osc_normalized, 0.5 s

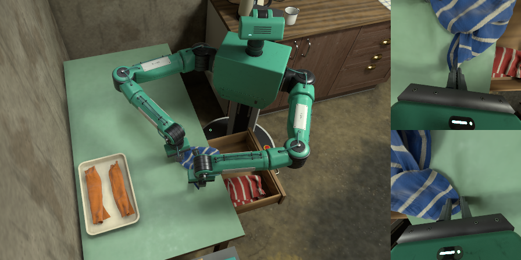R 523 -187 814, -6 6 -100, 66 -75 -8, 21. L 629 -43 849, -14 -7 -99, -46 89 0, 2. Base. Camera 1273 153 2139, -57 -20 -80, -36 93 2

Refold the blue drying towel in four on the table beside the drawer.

[-0.018, 0.024, 0.000, 0.032, 0.020, 0.001, 0.82, 0.000, 0.000, 0.000, 0.000, 0.000, 0.000, 0.94, 0.000, 0.000, 0.000]
